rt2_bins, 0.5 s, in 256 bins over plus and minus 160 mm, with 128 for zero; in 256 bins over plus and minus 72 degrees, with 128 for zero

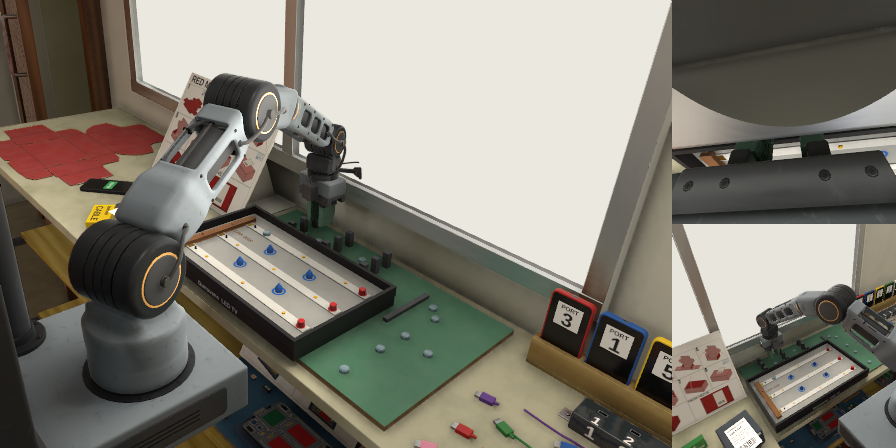R 605 204 78, 0 0 -100, 1 -100 0, 25. Base. Camera -227 -667 698, 63 62 -47, 72 -69 6

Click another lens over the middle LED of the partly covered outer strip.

0 128 129 94 127 128 127 188 128 128 128
